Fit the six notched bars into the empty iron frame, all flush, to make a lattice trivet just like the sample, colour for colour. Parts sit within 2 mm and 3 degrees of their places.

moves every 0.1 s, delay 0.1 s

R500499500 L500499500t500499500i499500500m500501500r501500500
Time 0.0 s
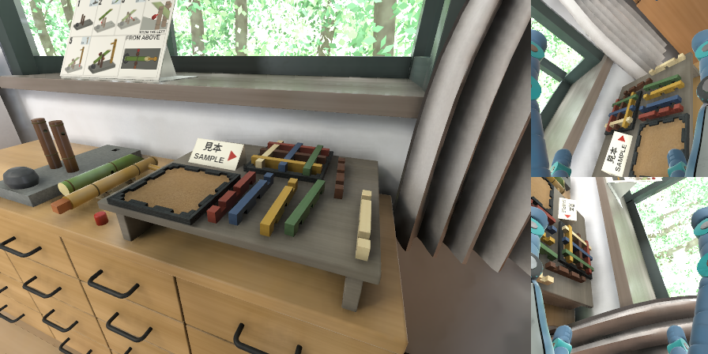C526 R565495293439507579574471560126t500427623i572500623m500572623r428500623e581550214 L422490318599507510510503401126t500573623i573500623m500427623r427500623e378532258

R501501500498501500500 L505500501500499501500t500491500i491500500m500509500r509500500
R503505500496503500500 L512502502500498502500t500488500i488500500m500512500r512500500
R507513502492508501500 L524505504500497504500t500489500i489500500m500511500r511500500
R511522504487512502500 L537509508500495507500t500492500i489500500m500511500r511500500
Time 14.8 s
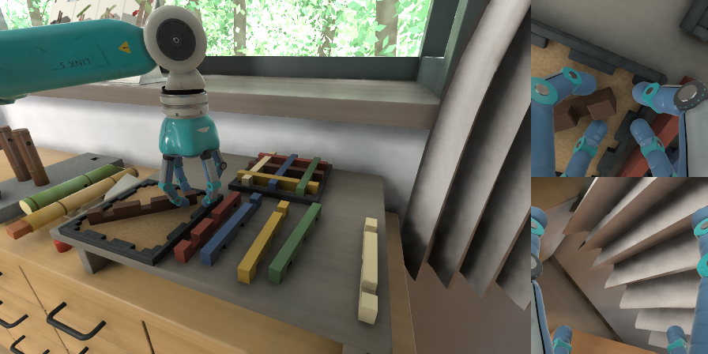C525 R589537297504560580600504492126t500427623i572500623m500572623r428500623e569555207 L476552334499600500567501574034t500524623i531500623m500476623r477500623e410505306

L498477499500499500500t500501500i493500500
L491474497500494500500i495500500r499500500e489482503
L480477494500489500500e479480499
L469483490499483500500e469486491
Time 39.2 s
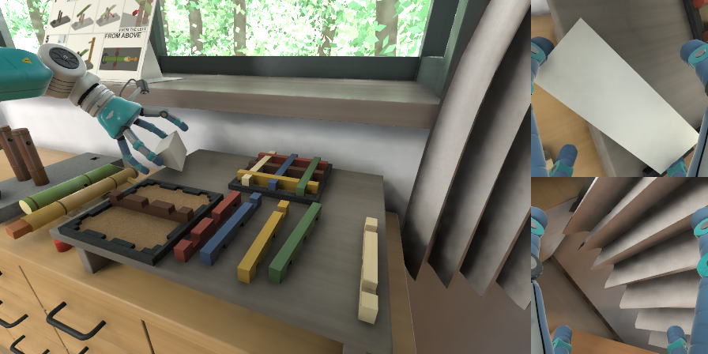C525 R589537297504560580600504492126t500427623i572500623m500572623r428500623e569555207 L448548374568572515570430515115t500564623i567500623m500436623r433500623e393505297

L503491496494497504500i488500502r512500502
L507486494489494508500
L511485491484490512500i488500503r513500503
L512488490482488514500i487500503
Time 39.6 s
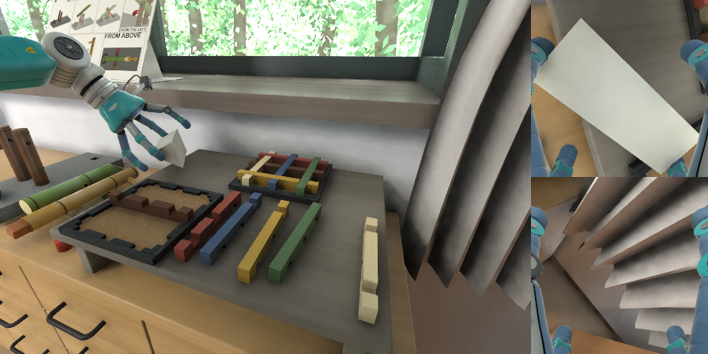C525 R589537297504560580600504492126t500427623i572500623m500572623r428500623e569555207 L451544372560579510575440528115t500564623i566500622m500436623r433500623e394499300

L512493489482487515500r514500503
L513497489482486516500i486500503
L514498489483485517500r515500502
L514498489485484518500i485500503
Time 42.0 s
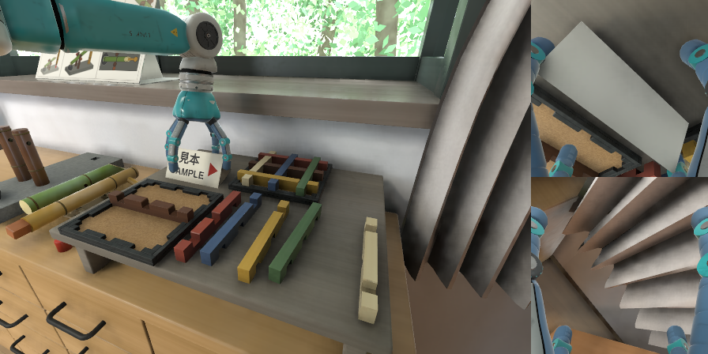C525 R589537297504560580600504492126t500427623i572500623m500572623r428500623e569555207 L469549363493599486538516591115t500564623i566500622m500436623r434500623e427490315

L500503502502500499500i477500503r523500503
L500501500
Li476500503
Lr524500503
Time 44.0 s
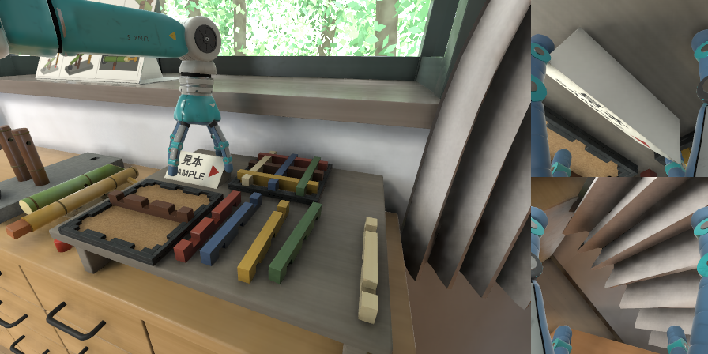C525 R589537297504560580600504492126t500427623i572500623m500572623r428500623e569555207 L469550364494599488538513591126t500573623i568500625m500427623r432500625e426491315

L500485500i497500501r504500501
L500488499i498500501r503500501
L500491499i498500501r502500501
L500494499i498500501r501500501
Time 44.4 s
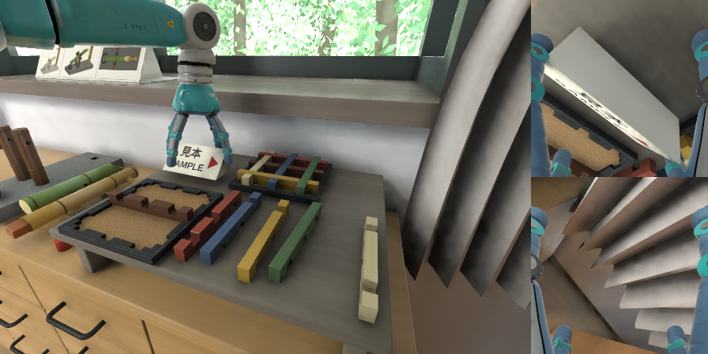C526 R585535300505560580600504491126t500427623i572500623m500572623r428500623e564553210 L465543368494599489539513591126t500573623i569500624m500427623r432500625e421487319

Li499500500r501500500
Lr501500500
Li500500499r499500500
Li501500500
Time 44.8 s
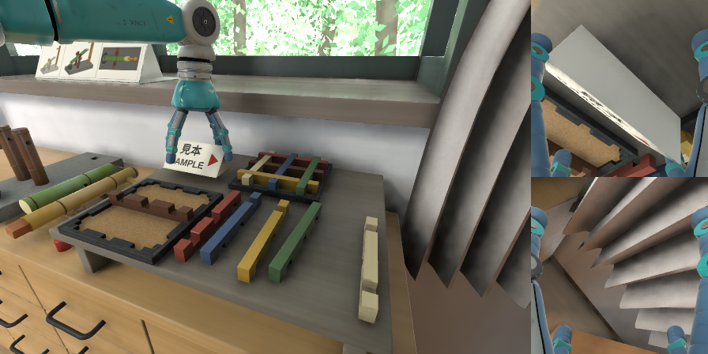C526 R585535300505560580600504491126t500427623i572500623m500572623r428500623e564553210 L465543368494599489539513591126t500573623i570500624m500427623r431500624e421487319

Lr498500500
Li503500499r498500499
L499498499r498500499
hold
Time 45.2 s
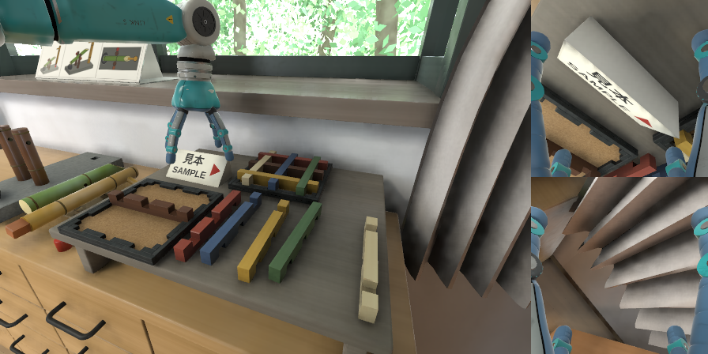C526 R585535300505560580600504491126t500427623i572500623m500572623r428500623e564553210 L465542368494599489539513591126t500573623i572500624m500427623r429500624e421486319

hold
hold
L500493497t500491500i492500500m500509500r508500499
L502487493500501500500t500488500i488500500m500513500r511500499
L511487488500504499500t500489500i488500500m500512500r510500500
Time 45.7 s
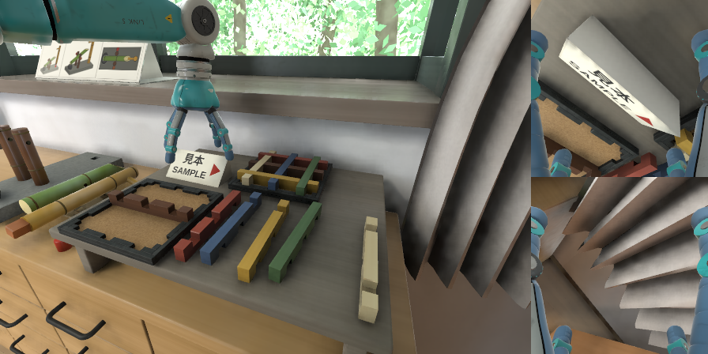C526 R585535300505560580600504491126t500427623i572500623m500572623r428500623e564553210 L465541367494599489539513591123t500568624i568500624m500432623r432500624e420485319

L521492482501507499500t500491500i489500500m500511500r511500500
L530496476501509499500t500494500i489500500m500512500r512500500
L536498473501511498500t500495500i489500500m500512500r511500500
L539499471501512497500t500495500i489500500m500511500r511500500
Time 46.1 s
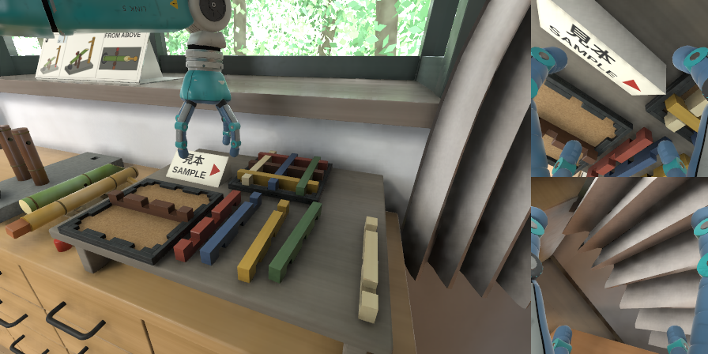C526 R585535300505560580600504491126t500427623i572500623m500572623r428500623e564553210 L476538358494599490550511586096t500557624i554500624m500447623r446500624e422486319

L538499471501512498500t500494500i489500500m500512500r511500500
L538499471501512498500t500492500i489500500m500512500r511500500
L539499471501512498500t500492500i488500500m500512500r511500500
L539499471501513498500t500491500i488500500m500512500r512500500
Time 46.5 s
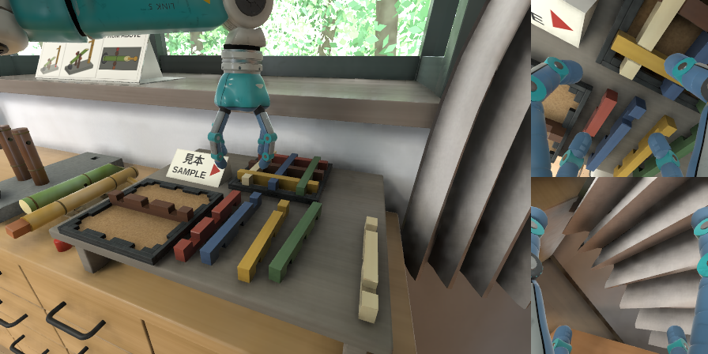C526 R585535300505560580600504491126t500427623i572500623m500572623r428500623e564553210 L493538346496600493565508575076t500549624i542500624m500460623r458500624e431488319

L539499471502513498500t500492500i488500500m500512500r512500500
L539500471502512498500t500489500i488500500m500511500r512500500
L539499471502512498500t500488500i494500500m500506500r506500500
L539499471501512499500t500487500i495500500m500504500r505500500e532504493
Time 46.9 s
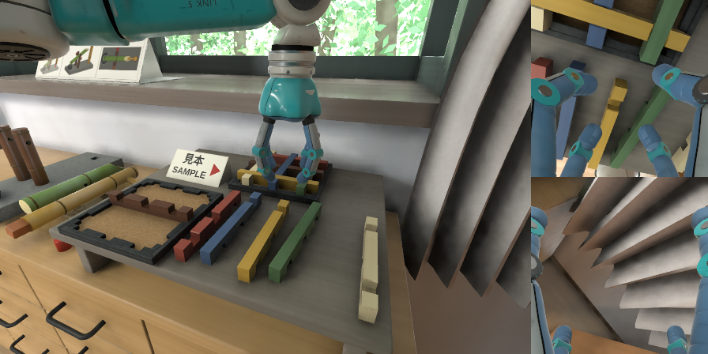C526 R585535300505560580600504491126t500427623i572500623m500572623r428500623e564553210 L511539334498600496579504562052t500538624i528500624m500473623r471500624e443488318

L538499471501512499500t500496499i494500499m500505499r506500499
L537499472502512499500t500489496i482500493m500517493r518500493
L534499474502511499500t500497499i497500499m500503499r503500499
L525499481501508499500t500490497i490500496m500510496r510500496
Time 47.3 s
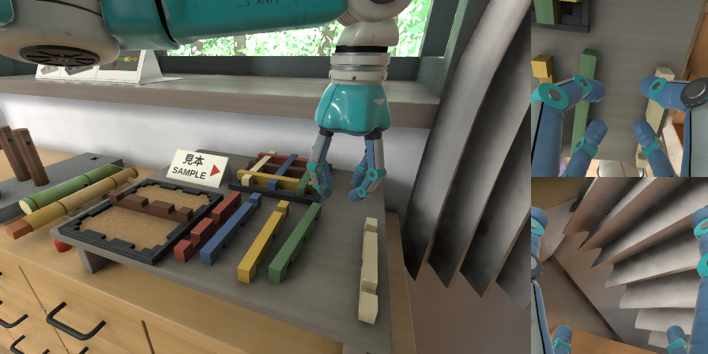C525 R589537297504560580600504492126t500427623i572500623m500572623r428500623e569555207 L531541318499600499588502547030t500526622i517500621m500482621r482500621e462491311

L515499488501505499500t500500502i509500503m500491503r492500503
L507499495
hold
hold
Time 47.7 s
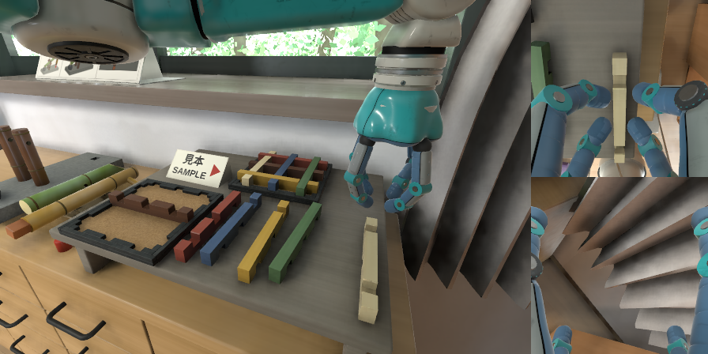C525 R589537297504560580600504492126t500427623i572500623m500572623r428500623e569555207 L538541314499600500591500541033t500524623i522500622m500478622r478500623e466491309

hold
L499508500
L499518501500501499500
L499522501
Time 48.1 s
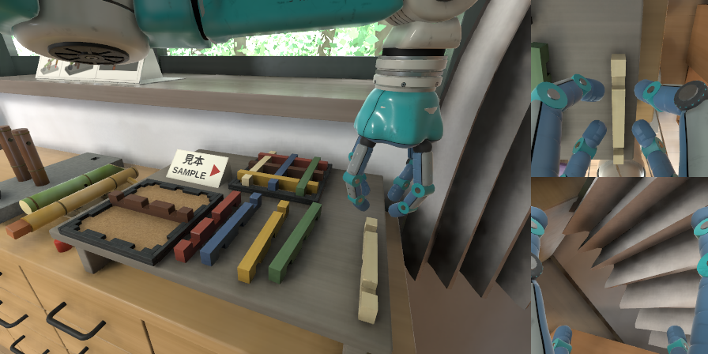C525 R589537297504560580600504492126t500427623i572500623m500572623r428500623e569555207 L537544314500600500591500541036t500525623i525500623m500475623r476500623e465493309

L500521500
L500516500
L500510499
L500504499
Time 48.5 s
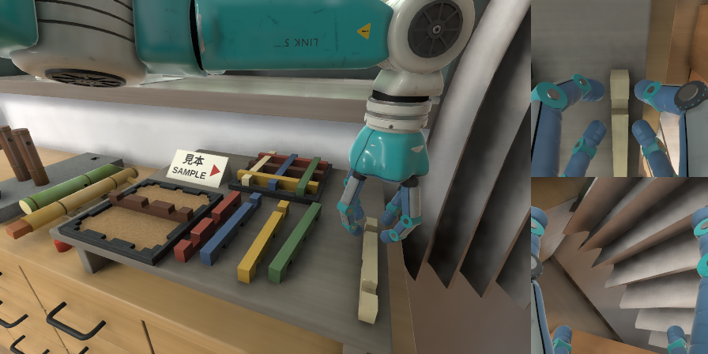C525 R589537297504560580600504492126t500427623i572500623m500572623r428500623e569555207 L537553315500600500591500541036t500525623i525500623m500475623r476500623e465496308

hold
hold
Lt500495500i496500500m500504500r504500500
Lt500494500i495500500r505500500
Lt500494500i495500500m500505500r505500500
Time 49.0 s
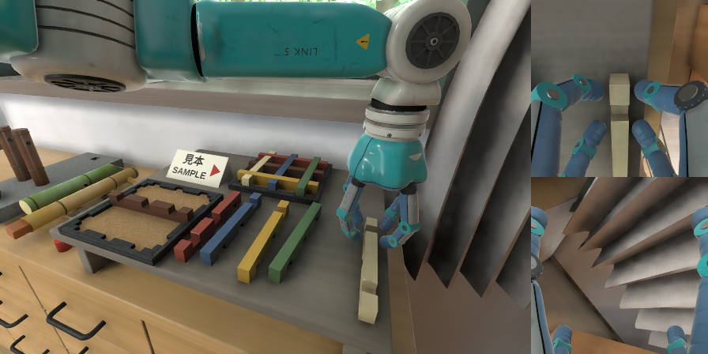C525 R589537297504560580600504492126t500427623i572500623m500572623r428500623e569555207 L538553315500600500591500541033t500523623i523500623m500477623r477500623e465497308

Lt500494500i495500500m500505500r505500500
Lt500494500i495500500m500505500r505500500
Lt500494500i495500500m500505500r505500500
Lt500500499i500500499m500503500r505500500
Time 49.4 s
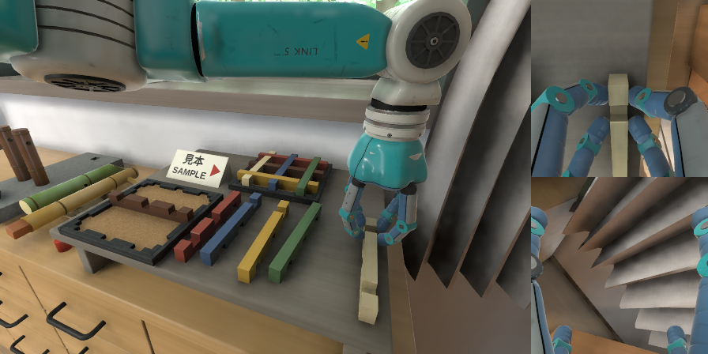C525 R589537297504560580600504492126t500427623i572500623m500572623r428500623e569555207 L538553315501600500591500541022t500517624i519500623m500481623r482500623e465497308

Lt500494496i492500496m500507496r508500496
Lt500485492i480500489m500519489r519500489
Lt500478487i470500481m500528481r528500480
L500497500t500478487i469500480m500529481r528500480
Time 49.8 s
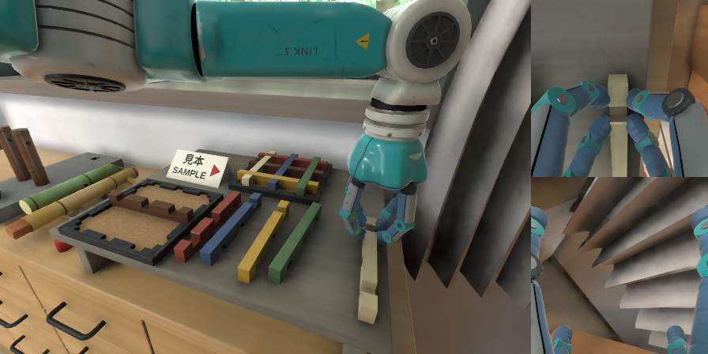C525 R589537297504560580600504492126t500427623i572500623m500572623r428500623e569555207 L537553315500600500591500541017t500514623i517500622m500484622r485500622e465497308

L500489499i470500480m500529481
L499480499t500480487
L499476499
L500478499
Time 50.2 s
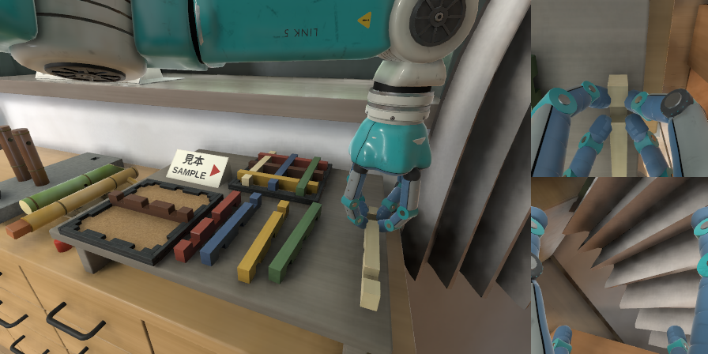C525 R589537297504560580600504492126t500427623i572500623m500572623r428500623e569555207 L537547315501600500591499540016t500513622i517500622m500484622r486500622e465493309

L500486500
L500494499
hold
hold
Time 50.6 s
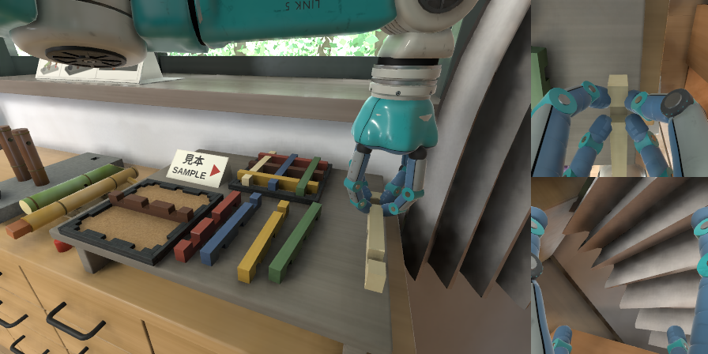C525 R589537297504560580600504492126t500427623i572500623m500572623r428500623e569555207 L537543315500600500591500541016t500513622i517500622m500484622r486500622e465491309

L492499502
L483499506
L469499511
L457499515e458507510
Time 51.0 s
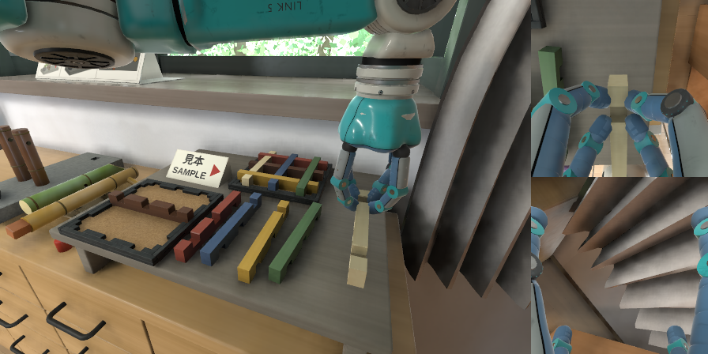C525 R589537297504560580600504492126t500427623i572500623m500572623r428500623e569555207 L530543317501600500591500541016t500513622i517500622m500484622r486500622e458492312

L450498517
L448499517
L449499517
L449499518
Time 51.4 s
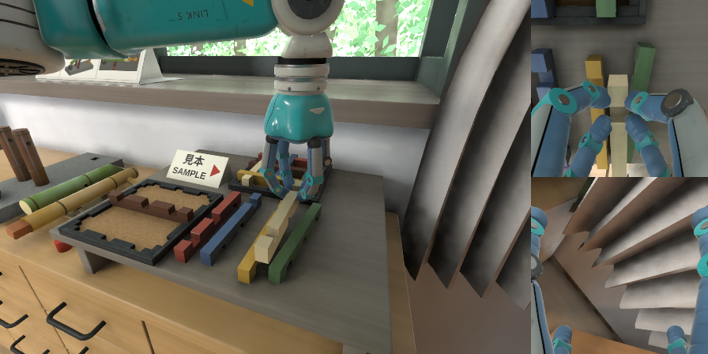C525 R589537297504560580600504492126t500427623i572500623m500572623r428500623e569555207 L508544325501600500591499541016t500513622i517500622m500484622r486500622e436493315

L448498518
L448498518
L448499518m501529481
L448499517m501529481
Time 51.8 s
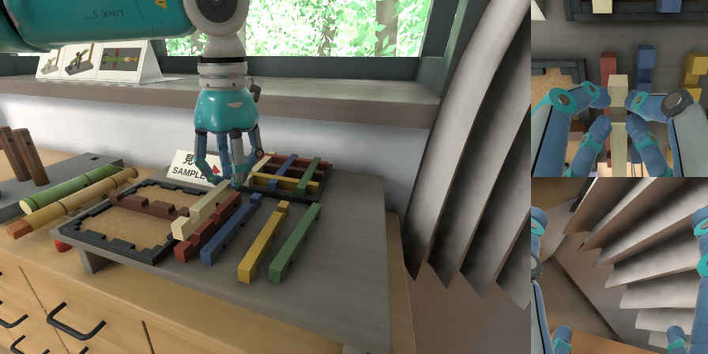C525 R589537297504560580600504492126t500427623i572500623m500572623r428500623e569555207 L485544333501600500591499541016t500513622i517500622m500484622r486500622e415491312

L448498518t500480488m501529481
L449499518m501529480
L450500517500499501500m501529480
L453501516m501529480
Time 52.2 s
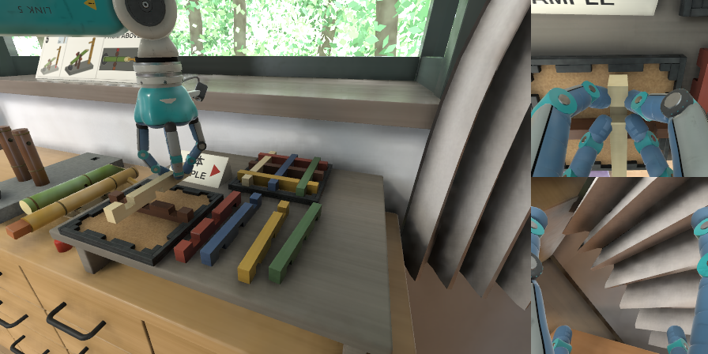C525 R589537297504560580600504492126t500427623i572500623m500572623r428500623e569555207 L462544341500600500591500541016t500513622i517500622m500484622r486500622e398488306

L465501512m501529480
L478501507m502529480
L490500503m502529480
Li470499480m502529480
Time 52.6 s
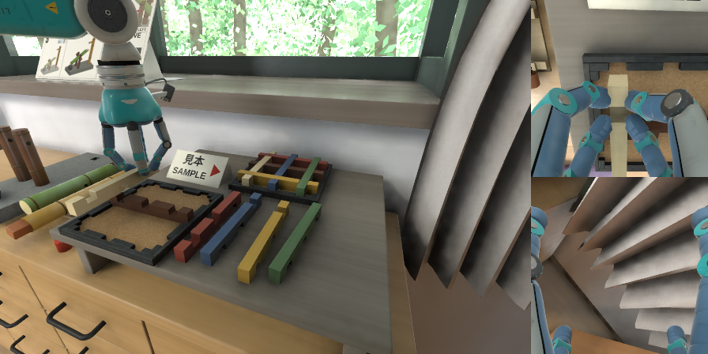C525 R589537297504560580600504492126t500427623i572500623m500572623r428500623e569555207 L451545344500600500591500541016t500513622i516500622m500484622r486500622e392486302

Li470499480m502529480
Li470499480m502529480r527499481
L500499499i470499480m502529480r527499481
L501502499i470499480m502529480r527499481
L502506499501501500500i470499480m502529480r527499481
L501508499i470499480m502529480r527499481
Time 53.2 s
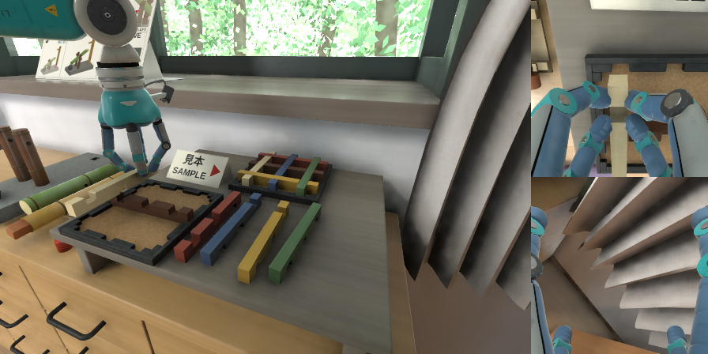C525 R589537297504560580600504492126t500427623i572500623m500572623r428500623e569555207 L451546344500600500591500541016t500513622i516500622m500484622r486500622e392487303

L500508499i470499480m502529480r527499481
L500508499i470499480m502529480r527499481
L500509499i470499480m502529480r527499481
L500507500i470499480m502529480r527499481
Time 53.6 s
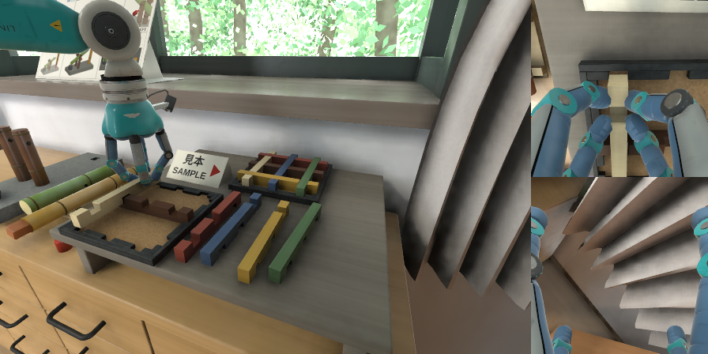C525 R589537297504560580600504492126t500427623i572500623m500572623r428500623e569555207 L451551344500600500591500541016t500513622i516500622m500484622r486500622e393489302

L500505500i470499480m502529480r527499481
Li470499480m502529480r527499481
Li470499480m502529480r527499481
Li470499480m502529480r527499481
Li470499480m502529480r527499481
Lt500485492i476499486m502523486r522499487
Lt500495497i491500496m501508496r508500496
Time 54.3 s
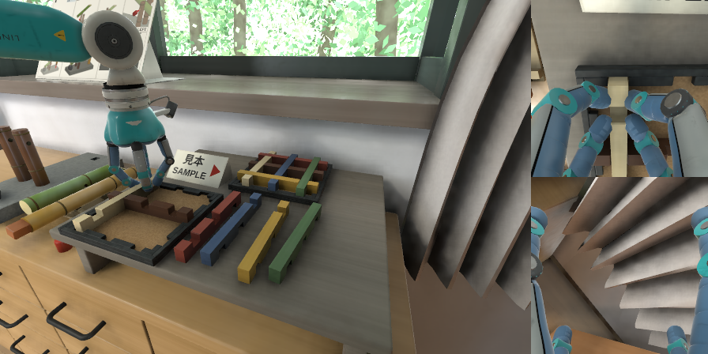C525 R589537297504560580600504492126t500427623i572500623m500572623r428500623e569555207 L452552344500600500591500541016t500514622i516500622m500484622r486500622e393490302

Lt500501500i501500500m500499500r499500500
Lt500502500i502500500m500498500r498500500
Lt500503500i503500500m500497500r497500500
Lt500504500i504500500m500496500r496500500
Lt500511500i510500500m500490500r490500500
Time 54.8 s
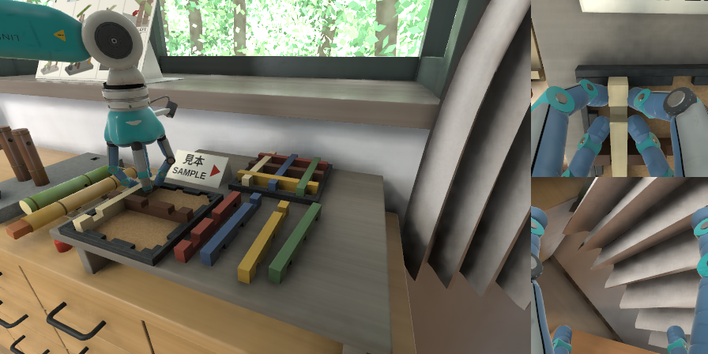C525 R589537297504560580600504492126t500427623i572500623m500572623r428500623e569555207 L452552344500600500591500540023t500517623i520500623m500481623r482500623e393490302

Lt500511500r489500500
Lt500507500i505500500m500495500r493500500
L500499499t500502500i501500500
L500498499
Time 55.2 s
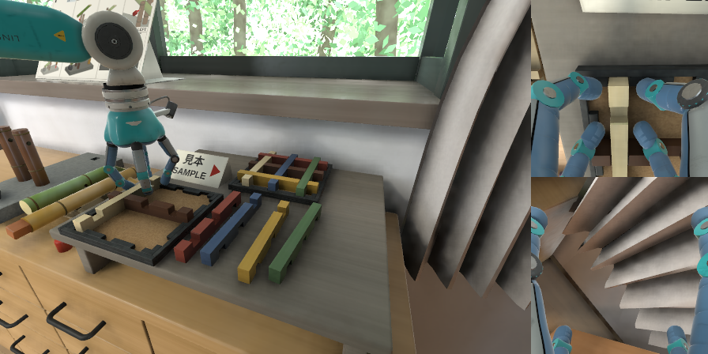C525 R589537297504560580600504492126t500427623i572500623m500572623r428500623e569555207 L451552344500600500591500541041t500527623i527500623m500473623r473500623e393490302

L500489499
L500479499500501500500
L505474496500507500500
L511474492500515500500t500496500i496500500m500503500r503500500
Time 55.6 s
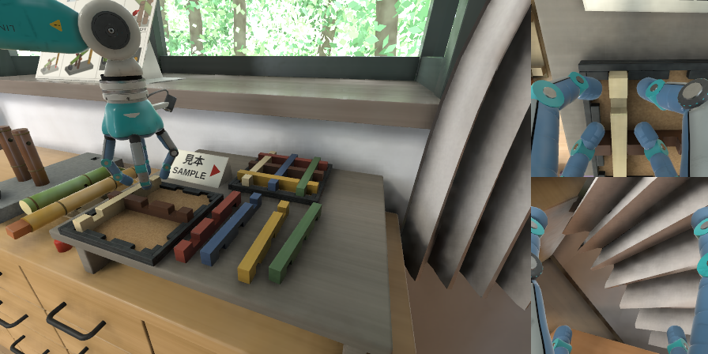C525 R589537297504560580600504492126t500427623i572500623m500572623r428500623e569555207 L452547344500600500592500539041t500527623i527500623m500473623r473500623e393486303

L519483486500527500500t500496499i495500499m500504499r505500499
L527493480500537500500t500488495i483500493m500517493r517500493
L531499477500543501500t500499500i498500500m500501500r501500500
L532500477500545501500t500492497i489500496m500510496r510500496
